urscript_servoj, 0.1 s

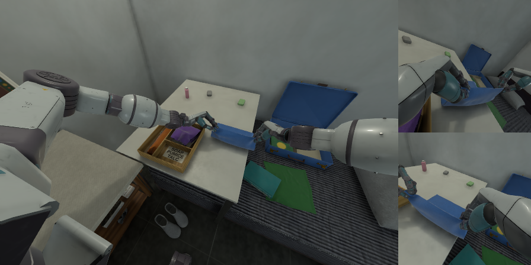R joints 118 44 -129 109 27 -26 105, 713 -93 122, 1 35 -94, 98 19 8, 0, tips 22 50 154, 32 65 156, 7 62 153. L joints 99 55 -118 95 52 20 91, 712 146 117, -5 -89 -46, -99 10 -8, 0, tips 18 -48 153, 30 -63 154, 4 -63 156. Torso joints 503. Base. Head 22 49. Camera 173 29 690, 61 25 -75, 37 -93 0
servoj([2.0574, 0.7749, -2.2561, 1.9046, 0.4768, -0.4584, 1.8365]) # right
rq_move(255) # right
set_thumb([0.022, 0.050, 0.154]) # right
set_index([0.032, 0.065, 0.156]) # right
set_middle([0.007, 0.062, 0.153]) # right
servoj([1.7239, 0.9680, -2.0674, 1.6616, 0.9102, 0.3440, 1.5852]) # left
rq_move(255) # left
set_thumb([0.018, -0.048, 0.153]) # left
set_index([0.030, -0.063, 0.154]) # left
set_middle([0.004, -0.063, 0.156]) # left
set_torso([0.503])
set_base([0.000, 0.000, 0.0000])
set_head([0.3829, 0.8491])

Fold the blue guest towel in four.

servoj([2.1020, 0.7094, -2.3015, 1.8211, 0.7117, -0.3994, 1.6915]) # right
set_thumb([0.025, 0.083, 0.140]) # right
set_index([0.028, 0.041, 0.146]) # right
set_middle([0.007, 0.054, 0.150]) # right
servoj([1.8205, 0.9054, -2.1815, 1.6034, 0.8716, 0.3515, 1.7378]) # left
set_thumb([0.025, -0.077, 0.141]) # left
set_index([0.029, -0.044, 0.145]) # left
set_middle([0.007, -0.050, 0.149]) # left
set_torso([0.502])
